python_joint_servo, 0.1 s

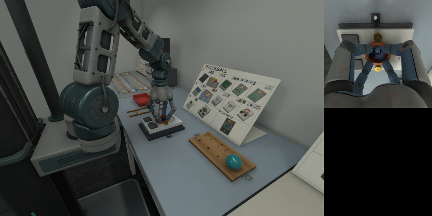R joints 77 -106 15 121 0 44 74, 383 0 868, 0 0 -100, 71 -70 0, 42, tips 0 -30 157, 31 0 157, 0 30 157, -32 0 157. Torso joints 552. Base. Camera 122 -572 1224, 37 81 -45, 90 -43 -2
arm.servo_j([1.339, -1.854, 0.257, 2.108, 0.000, 0.774, 1.291])
arm.gripper.move(0.042)
arm.move_thumb(0.000, -0.030, 0.157)
arm.move_index(0.031, 0.000, 0.157)
arm.move_middle(0.000, 0.030, 0.157)
arm.move_ring(-0.032, 0.000, 0.157)
torso.move(0.552)
base.move(0.000, 0.000, 0.000)

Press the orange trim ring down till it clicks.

arm.servo_j([1.337, -1.855, 0.291, 2.122, 0.001, 0.729, 1.292])
arm.gripper.move(0.043)
arm.move_thumb(0.000, -0.031, 0.157)
arm.move_middle(0.000, 0.031, 0.157)
arm.move_ring(-0.031, 0.000, 0.157)
torso.move(0.550)
base.move(0.000, 0.000, 0.001)
